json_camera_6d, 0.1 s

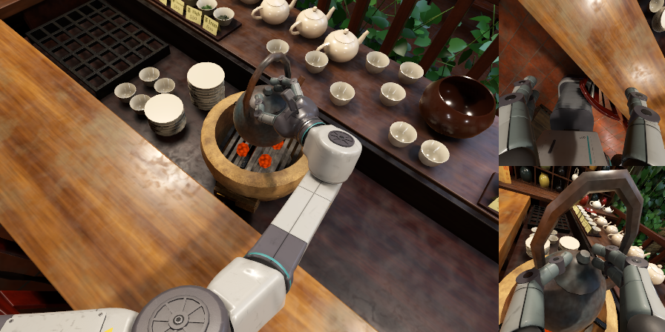R 43 -163 733, -46 -61 65, 79 -61 -1, 28, tips 0 -23 145, 12 22 146, -12 22 146. L -648 -175 514, -5 52 85, 100 -4 8, 126, tips 0 75 145, 12 -74 147, -12 -74 147. Camera 744, 5 -52 -86
{"right": {"position": [0.043, -0.163, 0.733], "rotation": [-0.402, -0.506, -0.763, 0.793, -0.609, -0.014], "gripper": 0.028, "thumb": [0.000, -0.023, 0.145], "index": [0.012, 0.022, 0.146], "middle": [-0.012, 0.022, 0.146]}, "left": {"position": [-0.648, -0.175, 0.514], "rotation": [-0.079, -0.854, 0.514, 0.996, -0.042, 0.083], "gripper": 0.126, "thumb": [0.000, 0.075, 0.145], "index": [0.012, -0.074, 0.147], "middle": [-0.012, -0.074, 0.147]}}

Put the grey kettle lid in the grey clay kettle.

{"right": {"position": [0.048, -0.157, 0.726], "rotation": [-0.402, -0.506, -0.763, 0.793, -0.609, -0.014], "gripper": 0.027, "thumb": [0.000, -0.023, 0.145], "index": [0.012, 0.022, 0.146], "middle": [-0.012, 0.022, 0.146]}, "left": {"position": [-0.648, -0.175, 0.514], "rotation": [-0.079, -0.855, 0.513, 0.996, -0.043, 0.082], "gripper": 0.126, "thumb": [0.000, 0.075, 0.145], "index": [0.012, -0.074, 0.147], "middle": [-0.012, -0.074, 0.147]}}
